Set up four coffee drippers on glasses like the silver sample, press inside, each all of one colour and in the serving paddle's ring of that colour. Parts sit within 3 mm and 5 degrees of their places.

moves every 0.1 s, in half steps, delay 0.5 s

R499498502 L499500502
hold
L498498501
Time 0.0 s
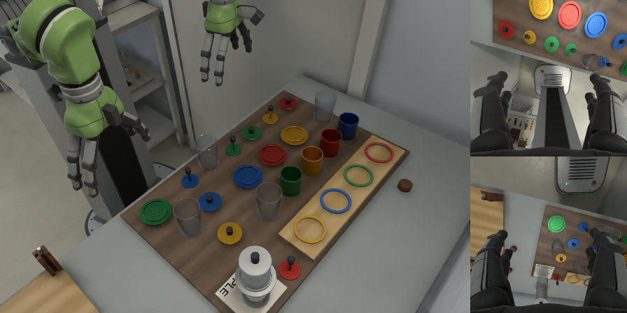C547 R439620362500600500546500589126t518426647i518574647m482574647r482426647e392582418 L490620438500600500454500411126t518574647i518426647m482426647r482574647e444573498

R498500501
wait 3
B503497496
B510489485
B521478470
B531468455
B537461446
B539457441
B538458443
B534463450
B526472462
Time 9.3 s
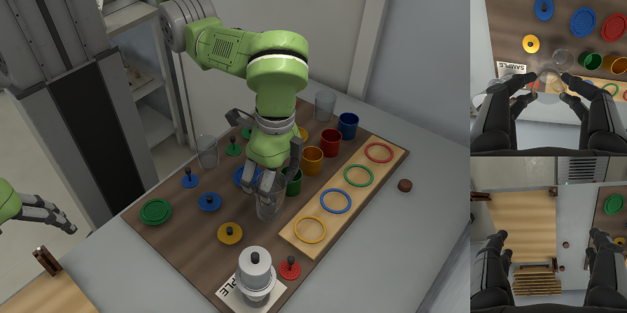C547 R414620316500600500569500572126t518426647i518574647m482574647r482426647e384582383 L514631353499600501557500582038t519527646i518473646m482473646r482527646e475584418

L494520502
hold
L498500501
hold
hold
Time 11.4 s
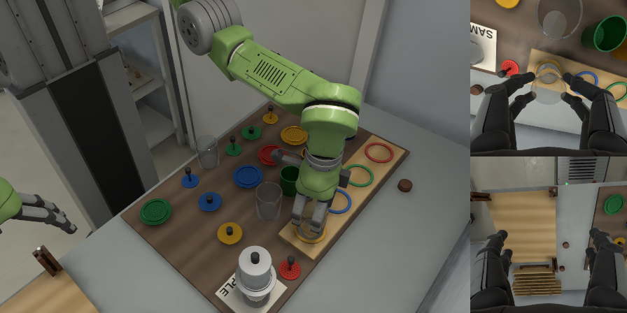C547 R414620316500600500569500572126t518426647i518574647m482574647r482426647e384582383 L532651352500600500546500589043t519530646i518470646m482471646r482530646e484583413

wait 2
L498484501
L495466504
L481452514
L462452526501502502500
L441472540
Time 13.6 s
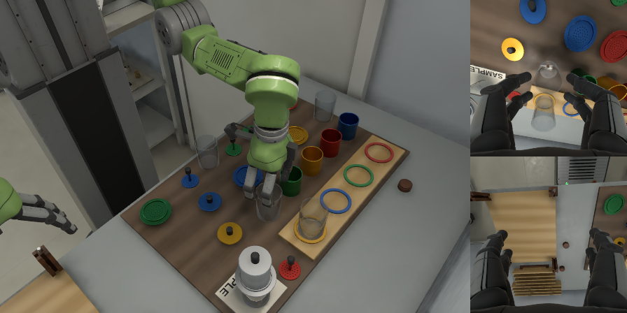C547 R414620316500600500569500572126t518426647i518574647m482574647r482426647e384582383 L511647365500600500546500589055t518535646i518465646m482465646r482535646e469592429

Lt500496501i500504501m500504501r500496501
Li500504501m500499501r500501501
L499496502t500501500
L499482502t500497499i500505499m500505499r500495499
L501462502t500491498i500512497m500513497r500487497
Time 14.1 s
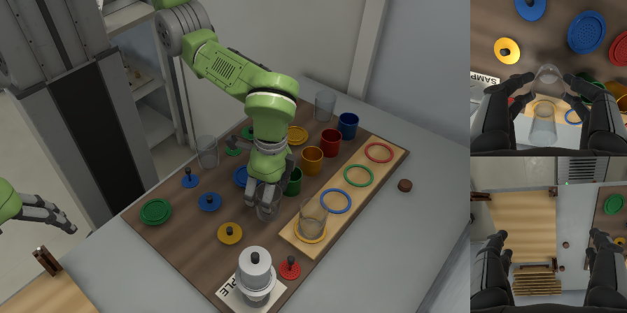C547 R414620316500600500569500572126t518426647i518574647m482574647r482426647e384582383 L511654365499600501546500589043t518530646i518471646m482471646r482529646e468594429

L500434500t500486496i500517494m500520494r500480494
L502412501t500485495i500519493m500521493r500478493
L518404505t500486496
L540410507t500487496r500480494
L569436509500500500500
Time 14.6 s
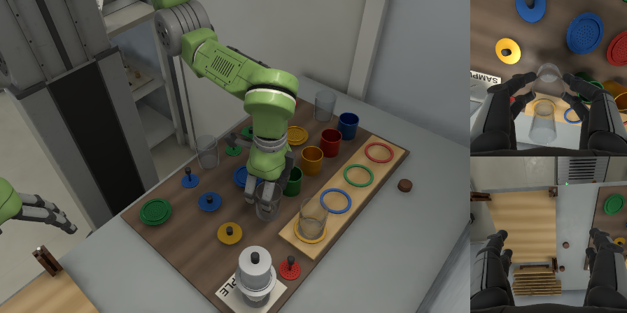C547 R414620316500600500569500572126t518426647i518574647m482574647r482426647e384582383 L510652365500600500546500589040t518529647i518473647m482471647r482529647e468594430

L593462511
L606484513
L606500513
L599522513
L584542511
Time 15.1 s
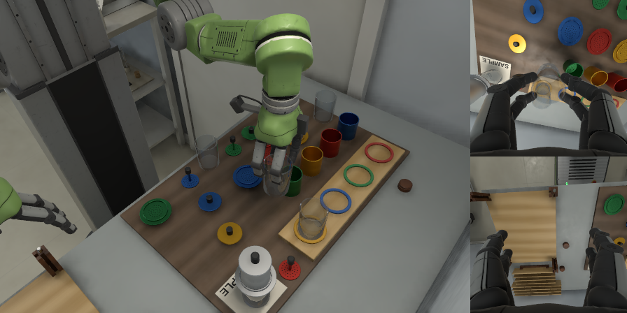C547 R414620316500600500569500572126t518426647i518574647m482574647r482426647e384582383 L516631366500600500546500589036t519526646i518474646m482472646r482528646e471589427

L550564508
L518574505
L501564502
L498540501
L496520501
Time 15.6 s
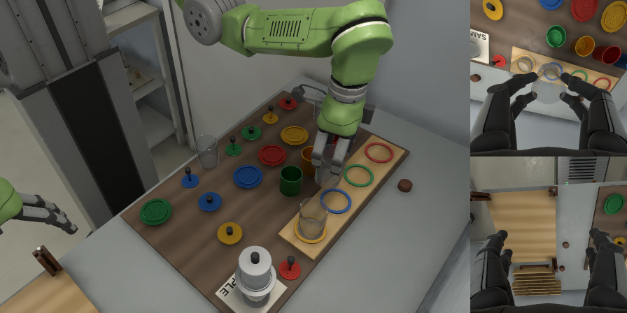C547 R414620316500600500569500572126t518426647i518574647m482574647r482426647e384582383 L543631369499600500546500589036t519526646i518474646m482472646r482528646e486582421

hold
hold
hold
L498498501
hold
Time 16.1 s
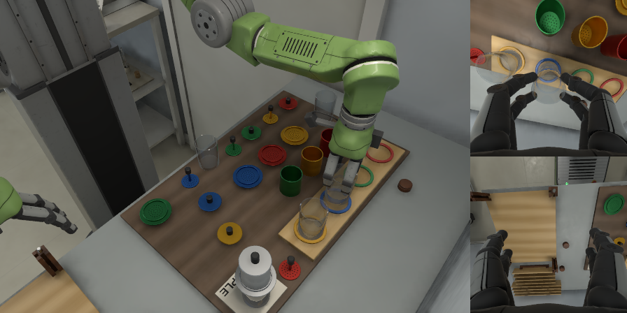C547 R414620316500600500569500572126t518426647i518574647m482574647r482426647e384582383 L548646370499600500546500589036t519526646i518474646m482472646r482528646e490583420

L498498499
hold
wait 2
L499506502
L499514502
L499518502
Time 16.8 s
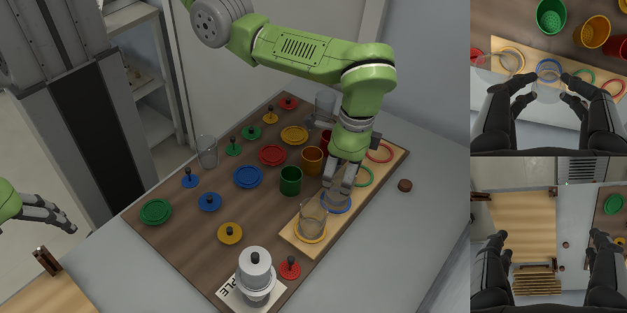C547 R414620316500600500569500572126t518426647i518574647m482574647r482426647e384582383 L548646369500600500546500589036t519526646i518474646m482472646r482528646e490583420

L500516500t499490497i501514496m501515496r501484496
L498512501t500497499i500505499m500505499r500495499
L499506502t500501500i500499500m500499500r500501500
Lt500501500i500499500m500499500r500501500
Lt500502500i500498500m500498500r500502500
Lt500502500i500498500m500498500r500502500
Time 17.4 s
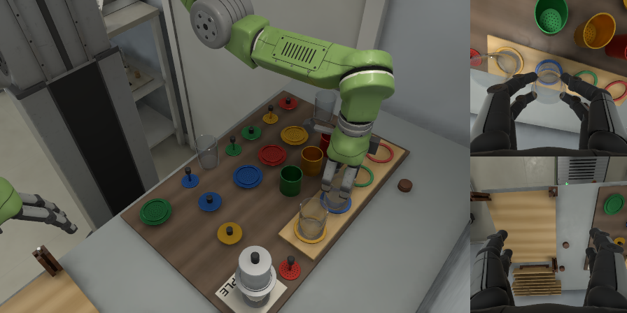C547 R414620316500600500569500572126t518426647i518574647m482574647r482426647e384582383 L548650369500600500546500589036t519526646i518474646m482472646r482528646e490584420

Lt500506500i500494500m500495500r500506500
Lt500507500i500492500m500494500
Lt500505500m500496500
Li500497500
L497496503
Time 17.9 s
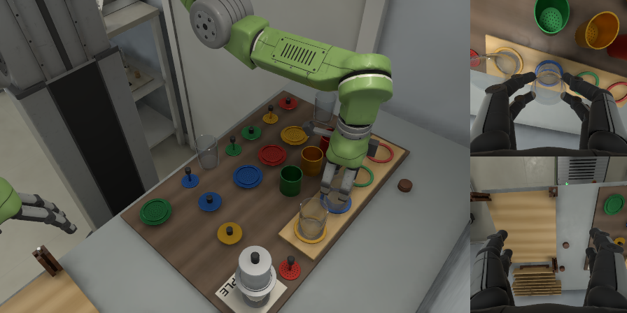C547 R414620316500600500569500572126t518426647i518574647m482574647r482426647e384582383 L548651369500600500546500589041t519529646i518471646m482470646r482530647e490584420

hold
hold
hold
L499482502
L491462505
